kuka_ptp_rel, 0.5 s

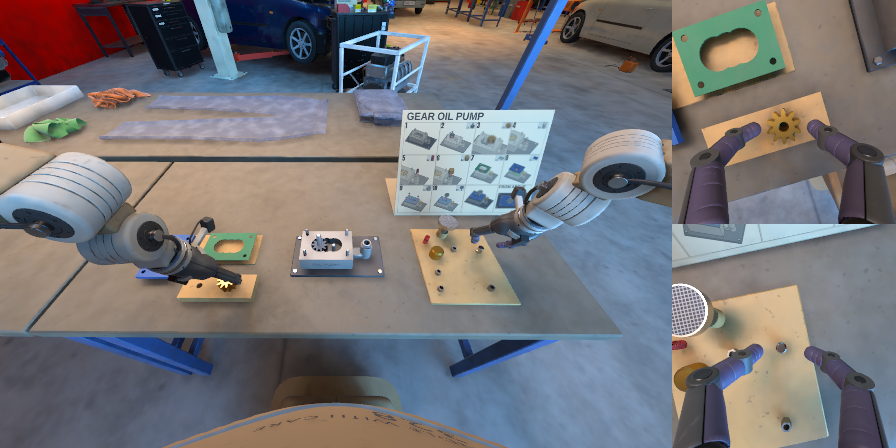R joints 102 56 -107 106 -70 -16 -117, 455 -391 57, 34 -9 -94, -25 -97 0, 44, tips 0 -31 146, 0 30 147. L joints 117 41 -126 135 -59 -16 -108, 353 254 62, 28 -8 -96, -27 -96 0, 49, tips 0 33 146, 0 -33 147. Torso joints 430. Base. Head 0 48. Camera 107 0 517, 67 0 -75, 0 -100 0

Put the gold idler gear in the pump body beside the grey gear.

R: GRIP(43.8)
L: PTP_REL {A1 -4.68, A2 0.88, A3 2.57, A4 -1.07, A5 -1.57, A6 -2.49, A7 -1.31}
L: GRIP(49.4)
